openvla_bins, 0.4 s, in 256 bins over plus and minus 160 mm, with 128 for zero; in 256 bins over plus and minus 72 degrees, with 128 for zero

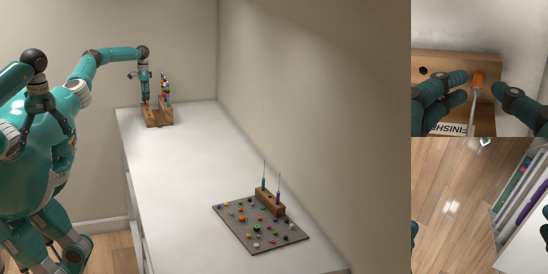R -471 5 1399, -1 90 43, 69 -31 66, 126, tips 0 -75 146, 12 74 147, -12 74 147. L -317 -209 2482, 1 93 37, -26 -36 90, 24, tips 0 21 145, 12 -20 147, -12 -20 147. Base. Camera 1772, 0 -90 -43

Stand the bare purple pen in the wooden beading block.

128 128 128 128 128 128 255 128 128 128 128 128 128 128 128 128 128 103 116 129 128 128 80 128 134 128 128 121 128 128 122 128 128 128 128
